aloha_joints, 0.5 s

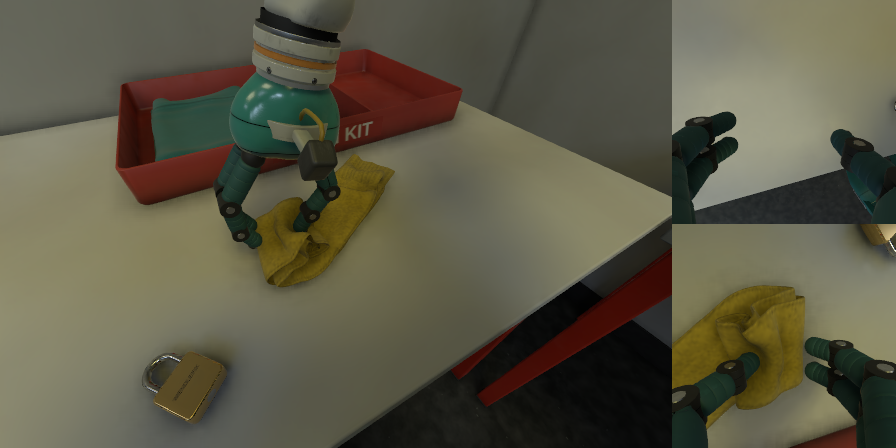R joints 98 59 -114 120 78 -39 8, 371 -137 838, 7 23 -97, 26 94 24, 37, tips 0 -29 145, 12 25 147, -12 25 147. L joints 60 64 -38 118 82 -97 119, 425 219 987, 15 -10 -98, -52 -85 1, 78, tips 0 48 146, 12 -47 147, -12 -47 147. Torso joints 487. Base. Head -40 45. Camera 170 -52 1047, 54 -46 -71, -64 -77 0
[1.043, 1.115, -0.664, 2.054, 1.425, -1.692, 2.082, 0.62, 0.000, 0.048, 0.146, 0.012, -0.047, 0.147, -0.012, -0.047, 0.147, 1.703, 1.036, -1.996, 2.100, 1.365, -0.672, 0.143, 0.29, 0.000, -0.029, 0.145, 0.012, 0.025, 0.147, -0.012, 0.025, 0.147, 0.487, 0.000, 0.000, 0.000, -0.699, 0.786]

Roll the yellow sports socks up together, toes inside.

[1.047, 1.118, -0.659, 2.058, 1.428, -1.694, 2.084, 0.62, 0.000, 0.048, 0.146, 0.012, -0.047, 0.147, -0.012, -0.047, 0.147, 1.766, 0.908, -2.012, 2.037, 1.452, -0.789, 0.173, 0.48, 0.000, -0.043, 0.145, 0.012, 0.034, 0.147, -0.012, 0.035, 0.147, 0.486, 0.000, 0.000, 0.000, -0.699, 0.785]
